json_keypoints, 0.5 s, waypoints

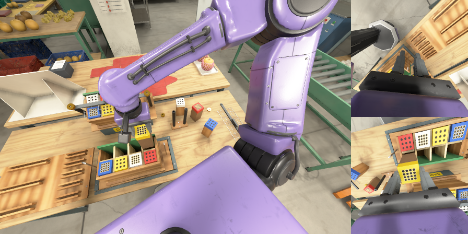R 347 -29 275, 0 0 -100, 28 96 0, 51. L 310 384 322, 0 0 -100, 94 35 0, 26. Base. Head -31 57. Camera 111 -36 665, 47 -28 -83, -51 -86 0
{"right": {"points": [347.0, -29.1, 394.9, 337.4, -62.6, 274.8, 357.2, 5.0, 275.0]}, "left": {"points": [309.9, 383.8, 442.4, 331.5, 391.6, 322.4, 288.4, 375.6, 322.4]}, "base": [0.0, 0.0, 0.000], "head": [-0.536, 0.987]}

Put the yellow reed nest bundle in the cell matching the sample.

{"right": {"points": [347.4, -29.6, 328.2, 338.3, -61.2, 208.0, 357.1, 2.8, 208.3]}, "left": {"points": [309.7, 383.5, 442.5, 331.3, 391.3, 322.5, 288.2, 375.4, 322.5]}}
